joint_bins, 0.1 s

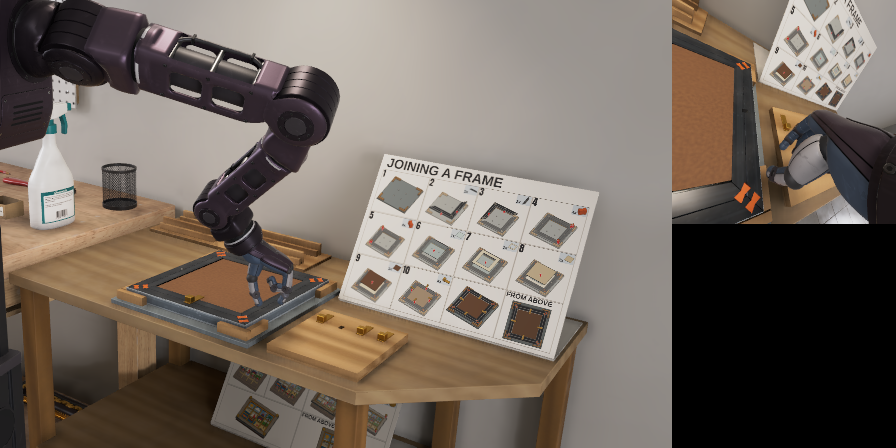R joints 49 79 -110 124 7 -74 136, 286 -370 54, 0 0 -100, 59 -81 0, 15, tips 13 20 104, 13 58 105, 6 37 63, -8 34 56, -18 32 50. Torso joints 829. Base. Camera -907 -792 585, 92 24 -29, 27 -96 6

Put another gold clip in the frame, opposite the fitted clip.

129 131 134 115 145 133 131 50 128 128 128 128 128 128 128 128 128 128 128 128 128 128 128 128 128 128 128
